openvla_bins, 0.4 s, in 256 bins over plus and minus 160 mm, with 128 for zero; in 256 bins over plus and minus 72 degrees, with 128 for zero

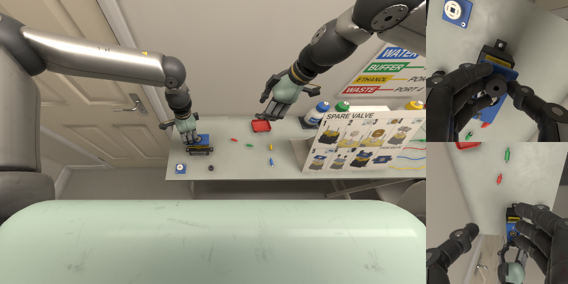R 175 -119 487, -24 30 92, -3 95 -32, 44, tips 0 -32 145, 23 30 146, 0 30 146, -23 30 146. L -107 -28 638, 0 49 87, -32 -82 47, 21, tips 0 19 145, 23 -14 145, 0 -20 147, -23 -13 145. Base. Head 0 60. Camera 679, 0 -49 -87

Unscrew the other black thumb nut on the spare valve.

128 128 128 128 128 128 91 128 128 128 128 128 128 128 128 128 128 128 128 128 128 128 128 86 55 13 128 127 128 128 129 128 128 129 128 128 129 128 128 128 128 128 128
